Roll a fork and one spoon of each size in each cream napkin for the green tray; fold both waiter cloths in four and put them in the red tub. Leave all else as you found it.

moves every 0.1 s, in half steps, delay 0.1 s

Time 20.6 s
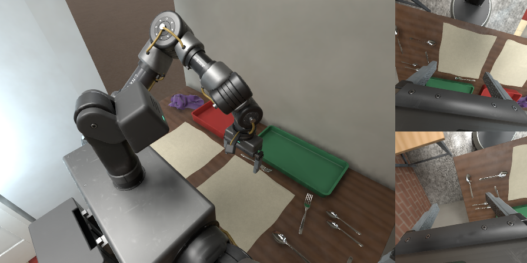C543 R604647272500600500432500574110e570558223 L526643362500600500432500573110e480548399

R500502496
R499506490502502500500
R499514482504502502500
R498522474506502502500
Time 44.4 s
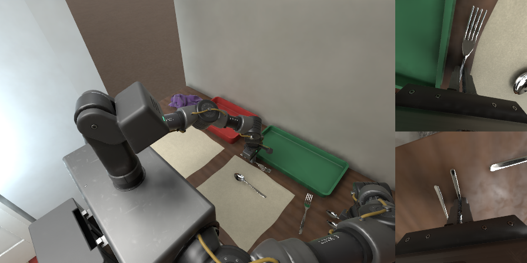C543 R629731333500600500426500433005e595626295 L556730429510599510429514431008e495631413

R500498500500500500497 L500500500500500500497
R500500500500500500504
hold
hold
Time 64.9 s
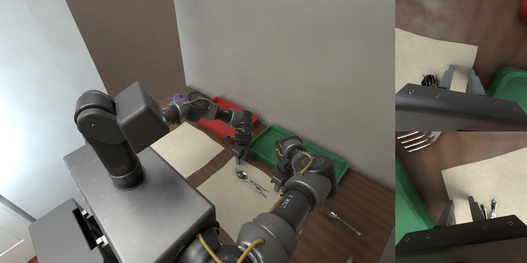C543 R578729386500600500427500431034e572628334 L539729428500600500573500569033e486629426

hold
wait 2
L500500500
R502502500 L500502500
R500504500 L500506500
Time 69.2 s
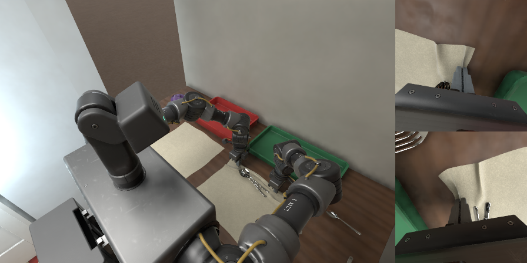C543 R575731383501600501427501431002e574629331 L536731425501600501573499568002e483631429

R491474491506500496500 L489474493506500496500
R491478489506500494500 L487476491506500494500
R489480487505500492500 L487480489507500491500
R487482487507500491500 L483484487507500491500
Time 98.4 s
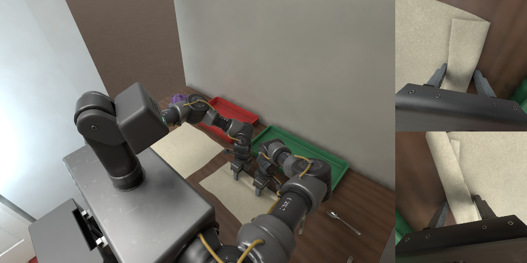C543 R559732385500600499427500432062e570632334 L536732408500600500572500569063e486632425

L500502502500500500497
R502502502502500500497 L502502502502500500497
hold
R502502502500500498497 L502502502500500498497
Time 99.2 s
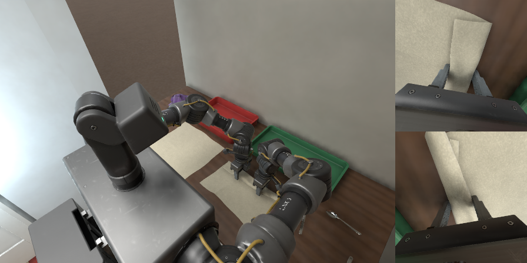C543 R559732385500600500427500431051e570632334 L536732408500600500573500569051e486632425

hold
R502504502500500500497 L502504502500500498497
hold
R502502502500500500497 L502502502502500500497
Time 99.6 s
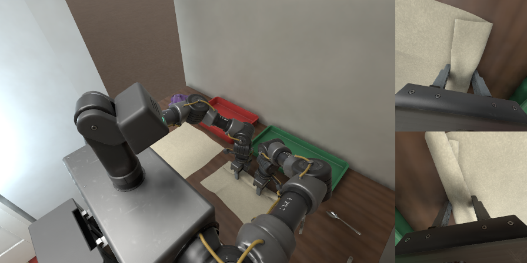C543 R559732385500600500427500431048e570632334 L536732408500600500573500569049e486632425

L502502502502500500500
R502504502502500500497 L502504502500500500497
hold
hold
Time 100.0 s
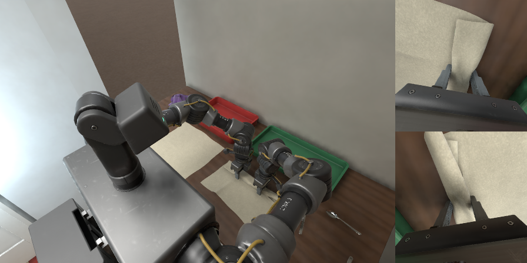C543 R559732385500600500427500431043e570632334 L536732409500600500573500569043e486632425

R502502500
R502502502500500498497 L502502502502500500497
R502504502500502498497
R502504502500502498497 L502504502502500500497
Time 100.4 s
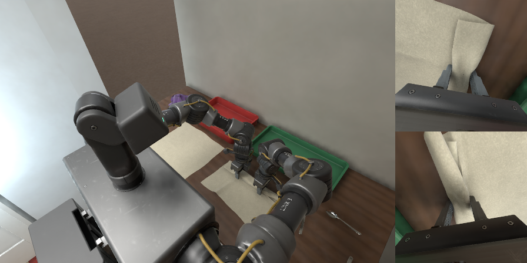C543 R559732385500600500427500431040e570632334 L536732409500600500573501569041e486632425

R502504502500500500500 L502504502500500498500
R502502502500500500497 L500504502500500498497
hold
R502504500 L500504502500500500497
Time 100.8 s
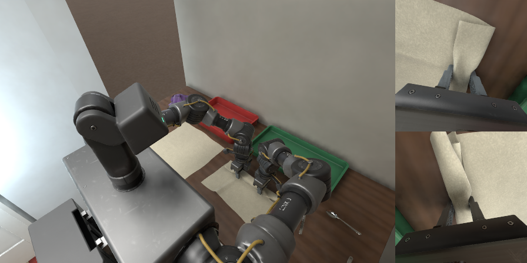C543 R559732385500600500427500432034e570632334 L536732409500600500573500569036e486632425

hold
R502504500500500500497 L502502502500500500497
R502502502500500500497
R502504502500500500497 L502504502500500500497
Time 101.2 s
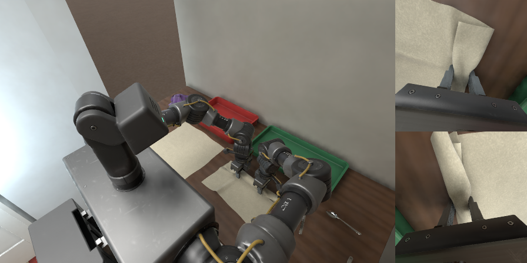C543 R559732385500600500427500432032e570632334 L536732409500600500573500569031e486632425

hold
R502502502502500498497 L500504500500500500497
hold
R502504502500500500497 L500502500502500500497
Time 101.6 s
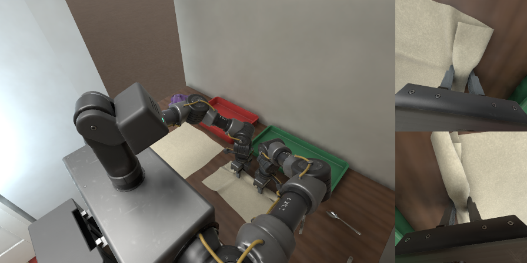C543 R559732385500600500427500432026e570632334 L536732409500600500572500569030e486632425

R502504500500500500500
R502504500500500500497 L502504500500502500497
R502502502 L502504502500502500497
R502502502500500500497 L502504502500500500497
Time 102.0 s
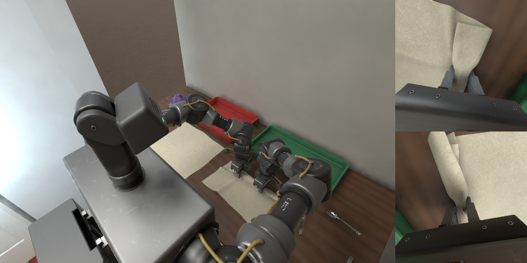C543 R559732385500600500427500432022e570632334 L536732409500600500572500569029e486632425

R502504502 L500504500500500500500
R502504502500500500497 L500504500500500500497
L500504500500502500497
L500504500500502500497
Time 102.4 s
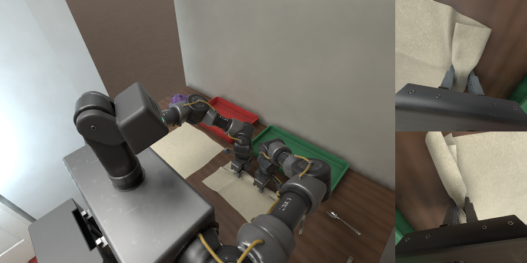C543 R559732386500600500427500432017e570632334 L537732409500600500572500569029e486632425

R502502500
R502502502500500498497
R504504502500500498497
R504504502500500500497 L502502502
hold
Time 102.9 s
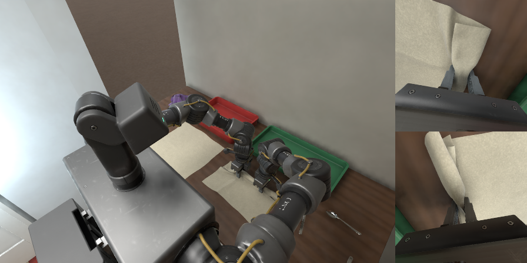C543 R559732386500600500427500431013e570632334 L537732409500600500572500569029e486632425

R502502502500500500497 L500504500
L500504500
R502504502500500498497
hold
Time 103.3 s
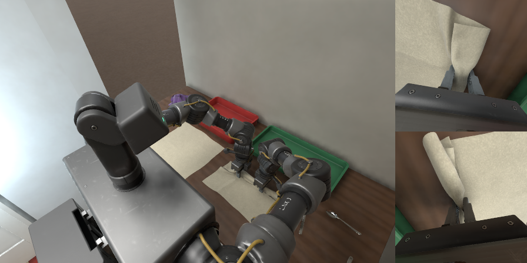C543 R559732386500600500427500431011e570632334 L537732409500600500572500569029e486632425

hold
R502502502
hold
hold
R502504502
hold
L502502500
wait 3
R504500504502500498500 L502500502502500498500
R506496506506500496500 L504496504504502496500
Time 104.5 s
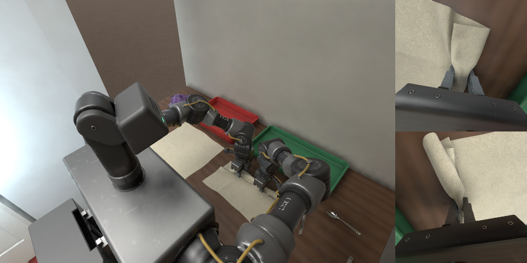C543 R559732386500600500427500431011e570632334 L537732409500600500573500569029e487632425

R509488507510500493500 L508488505508502493500
R511482509511502489500 L511482509511502489497
R513478511517502483497 L513478511515502483497
R513478513520500478500 L513476513518502479497
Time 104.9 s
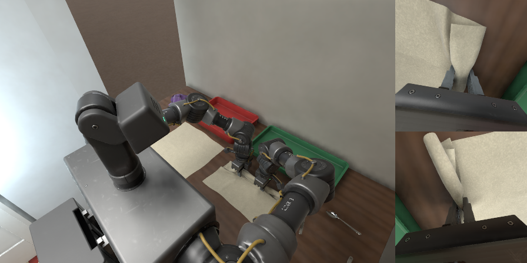C543 R561730387504600504427506432010e572631333 L538730410504600504573494568027e486630426

R515480515524500474500 L515478515522502474497
R519482517526500472500 L519480517526500472497
R519482519528502470497 L519484517528500470497
R519482517528502470500 L519484517530500470497
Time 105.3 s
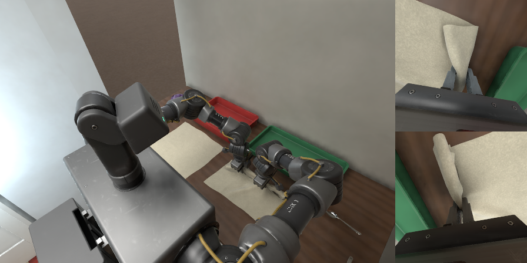C543 R563727389517597517429524433008e575629330 L541726413517597516571477566024e483628429

R517484515530502470500e504500496 L513486513530500470497e496502502
R513488511530500470500 L509488509528500470497e500504498
R509490507528500472500 L504492506528502470497e502510494
R506492506528502472500 L502494504528502470497
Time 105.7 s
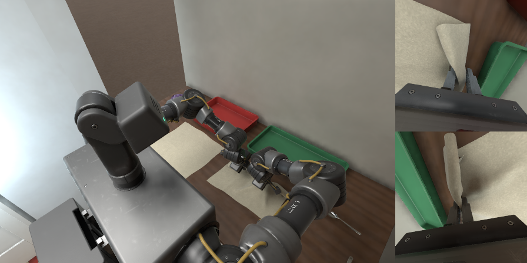C543 R566724392535587533436549440007e576629329 L544723416535588533564452560022e483628430

R504492504528502470500 L502494502530502470497
R502494502530502470500 L500496500528500472500
R500498498530502470500 L496500496530500472497
R496502496530502470500 L493504492528500472497
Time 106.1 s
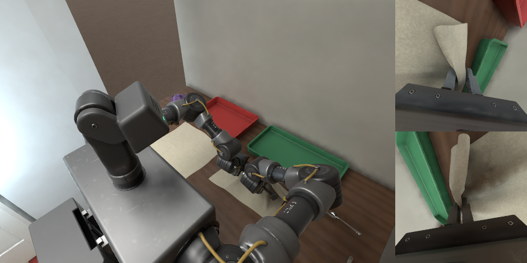C543 R567722393552569549449572452006e574633329 L545722417553570549550428548021e483633428

R491506493528500472506 L491506491528502472500
R489506493524500474500 L491506491526502472497
R491504493520500478500 L491506491522502478497
R492502495513500485506 L493506492515500485497
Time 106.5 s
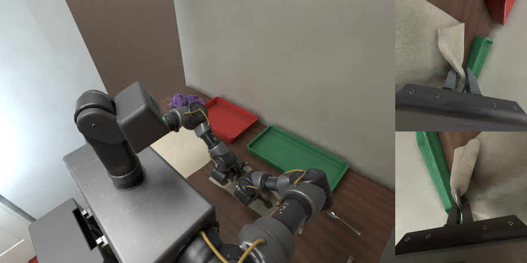C543 R567723392563551559462586465006e570640331 L544722416562552558538415536020e484641424

R496500496507500491500 L496502494507500491497
R498500500504500498500
L500500498502500500497
L500500500502500502497
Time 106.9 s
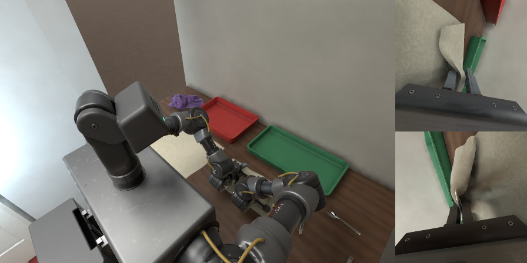C543 R566723391567540563471592472006e567644332 L543723415567541562529409529020e484645421

L500500500502502502497
hold
hold
L500500498500500500500
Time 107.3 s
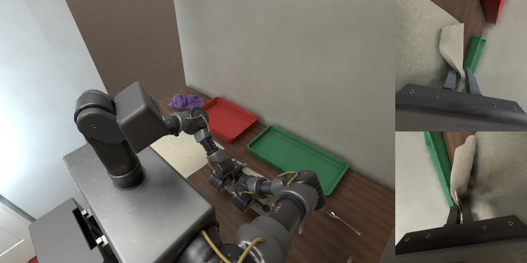C543 R566723392567540563471592473006e567643332 L543723415567541562530409528020e484645421

hold
hold
hold
hold
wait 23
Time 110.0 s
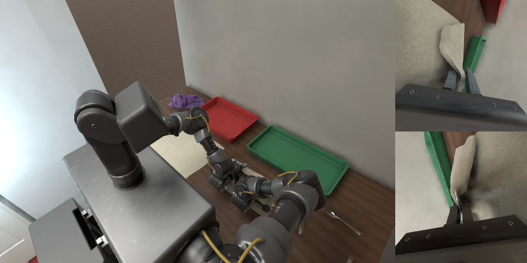C543 R566723391567540563471592473006e567643332 L543723415567541562530409528020e484645421

hold
hold
hold
hold
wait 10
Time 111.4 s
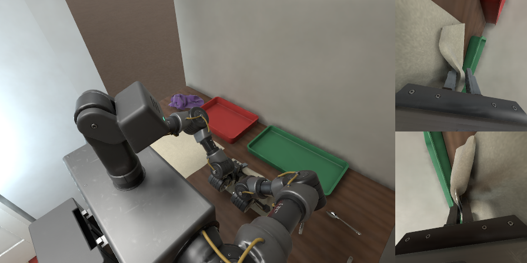C543 R566723391567540563471592473006e567643332 L543723415567541562530409528020e484645421

hold
hold
hold
hold
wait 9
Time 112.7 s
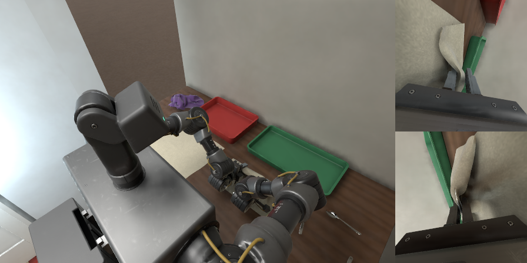C543 R566723391567540563471592473006e567643332 L543723415567541562530409528020e484645421

hold
hold
hold
hold
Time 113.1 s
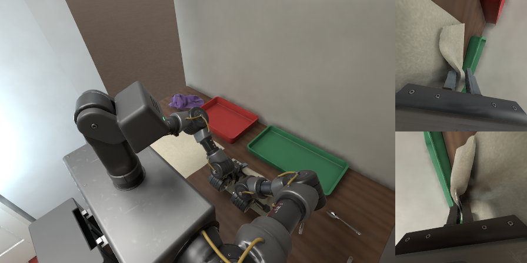C543 R566723391567540563471592473006e567643332 L543723415567541562530409528020e484645421

hold
hold
hold
hold
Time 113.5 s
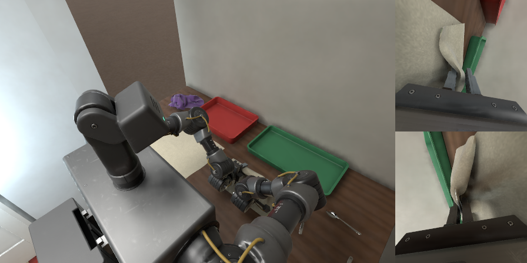C543 R566723391567540563471592473006e567643332 L543723415567541562530409528020e484645421

hold
hold
hold
hold
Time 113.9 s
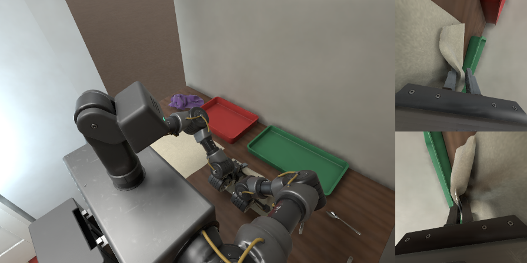C543 R566723391567540563471592473006e567643332 L543723415567541562530409528020e484645421

hold
hold
hold
hold
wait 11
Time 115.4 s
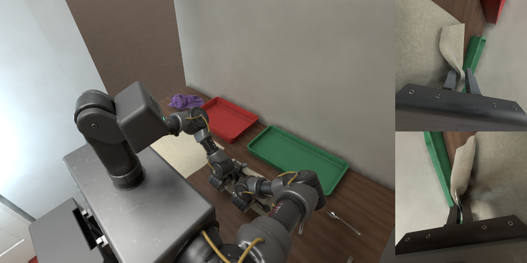C543 R566723391567540563471592473006e567643332 L543723415567541562530409528020e484645421

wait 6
R500498500500500500510 L500498500500500500510
R500496500500500500517 L500498500500500500516
R500494502 L502496502
R500494500500500502512 L502494502502500500512
L502492502
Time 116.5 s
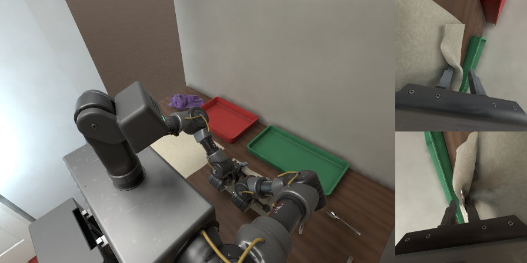C543 R566723392567540563471592473023e567643332 L543723415567541562530409529036e484645421

R498496500 L500492500
R498496500 L498494500
R496496498498500500500 L496496498
R496498494 L494500496498500502500
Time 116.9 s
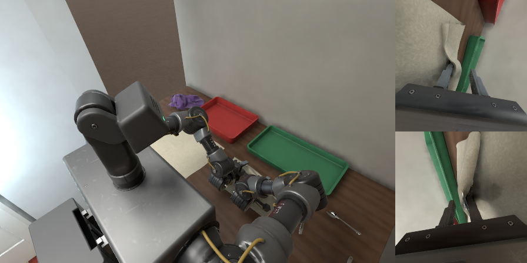C543 R565722392566541563470591473028e568643332 L543722415567541562530409528041e483645422

R491500493496502504506 L493500492496500504504
R487504487493502509500 L487502487493500509500
R483506481487500513509 L483504481489500513506
R478506480485498515500 L478506480485500515500
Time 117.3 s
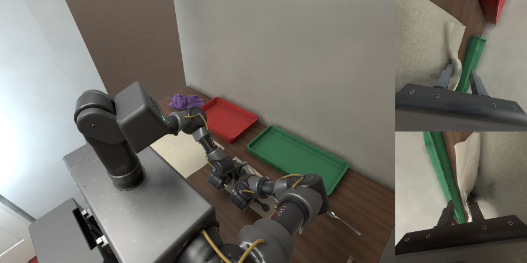C543 R564722390566544561467590470034e569645329 L542722414566544561532410530044e481646423

R478504480485500515504 L478504480485500515500
R477506482485500515500e511534463 L478504480485500515500e465536511
R479504482485500517504e507538461 L481504481485500517504
R483496485483500519500e505540460 L485498483481500519500e454550505
